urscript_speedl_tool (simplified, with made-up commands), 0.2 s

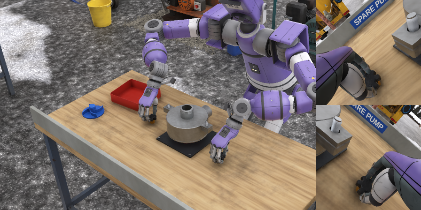R -124 1165 1670, 0 100 0, -60 0 -80, 32, tips 15 23 124, 21 68 125, 4 71 125, -12 63 122. L 159 1166 1363, 1 100 0, 80 -1 60, 32, tips 15 -24 124, 21 -69 126, 4 -73 125, -12 -64 122. Base. Camera 1200, -4 55 83, 100 8 0

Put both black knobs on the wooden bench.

right: speedl(in_tool([-0.003, -0.001, 0.005, 0.00, 0.00, 0.00]), a=5)
right: rq_move(207)
right: set_thumb([-0.010, -0.088, 0.020])
right: set_index([0.002, 0.049, 0.014])
right: set_middle([-0.002, 0.030, 0.010])
right: set_ring([0.000, 0.000, 0.000])
left: speedl(in_tool([0.001, 0.004, 0.006, 0.00, 0.00, 0.00]), a=5)
left: rq_move(207)
left: set_thumb([-0.006, 0.083, 0.024])
left: set_index([0.004, -0.053, 0.014])
left: set_middle([-0.003, -0.029, 0.009])
left: set_ring([0.000, 0.000, 0.000])
set_base([0.000, 0.000, 0.00])
